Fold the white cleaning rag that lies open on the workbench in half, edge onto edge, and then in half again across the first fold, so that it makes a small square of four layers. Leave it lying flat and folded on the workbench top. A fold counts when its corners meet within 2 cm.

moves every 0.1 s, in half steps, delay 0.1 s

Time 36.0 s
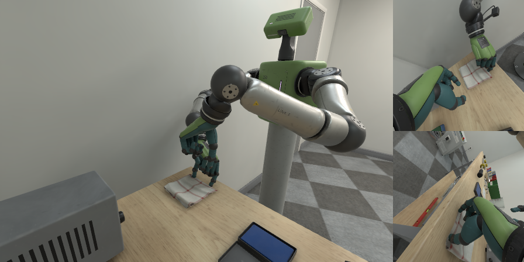C519 R508596396471591469575501434043t513507624i514585626m506544575r490540566l479539560e516540507 L507561362510599491571486431016t515475624i515432625m506456574r490460566l478461559e593540360

R502510496t503496500i501507499
R504510495502502499500
R502510496502504499500t504494500i501508500
R502510496t504497500i501505500
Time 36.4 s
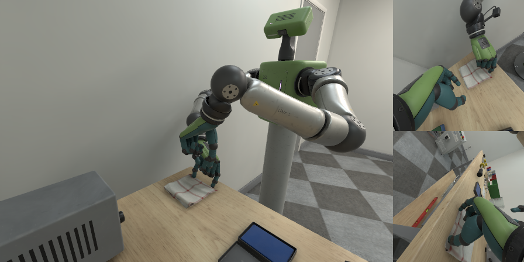C519 R509596395471590469574501432050t513503624i515591625m506544575r490540566l479539560e516540507 L507561361510599491571486431016t515475624i515432625m506456574r490460566l478461559e593540360

R502510496500502500500t505494500i502508500
R503510498t505494500
R503508498502502499500i501504500
R500506500
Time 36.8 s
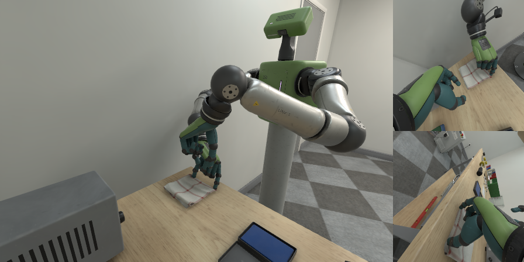C519 R510596394470590469572501431059t513497624i516599625m506544575r490540566l479539560e516540506 L507561361510599491571486431016t515475624i515432625m506456574r490460566l478461559e593540360

R498494501t505499501i500499501
R498478501t502506501i500494501m500500499
R500462500t500514502i500486502m500500497r500500498l500500498e489476505
R500458500t498524501i500477502r500500497l500500497e489472505
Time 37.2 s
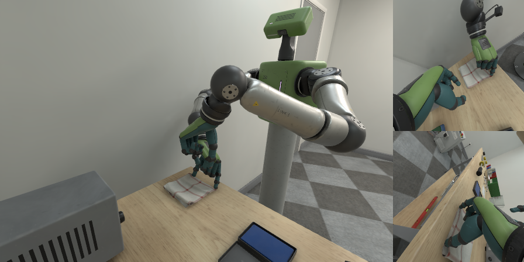C519 R510594394470591470572501431061t517496625i516598626m506544575r490540566l479539560e516539506 L507561361510599491571486431016t515475624i515432625m506456574r490460566l478461559e593540360

R500472500t500530498i501472499m500500497
Rt499490498i499510498m500500502r500500502l500500502
Rt499480499r500500502l500500502
hold
